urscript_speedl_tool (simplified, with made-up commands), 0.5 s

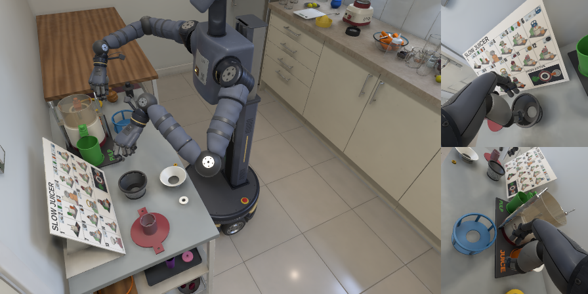R -538 813 1184, -3 100 -3, -2 -3 -100, 36, tips 15 21 125, 24 72 125, 6 72 126, -10 40 66, -21 39 59. L -331 796 772, -4 100 -5, 66 6 75, 36, tips 15 -21 124, 24 -72 125, 6 -72 125, -10 -40 66, -21 -39 59. Base. Camera 1718, 3 69 72, 100 -4 0

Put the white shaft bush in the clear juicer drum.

right: speedl(in_tool([0.096, -0.050, 0.094, 0.04, 0.06, -0.60]), a=5)
right: rq_move(160)
right: set_thumb([0.000, 0.000, 0.000])
right: set_index([0.000, 0.000, 0.000])
right: set_middle([0.000, 0.000, 0.000])
right: set_ring([0.000, 0.000, 0.000])
right: set_little([0.000, 0.000, 0.000])
left: speedl(in_tool([-0.199, 0.062, 0.106, -0.07, -0.02, -0.67]), a=5)
left: rq_move(159)
left: set_thumb([0.000, 0.000, 0.000])
left: set_index([0.000, 0.000, 0.000])
left: set_middle([0.000, 0.000, 0.000])
left: set_ring([0.000, 0.000, 0.000])
left: set_little([0.000, 0.000, 0.000])
set_base([0.000, 0.000, 0.000])
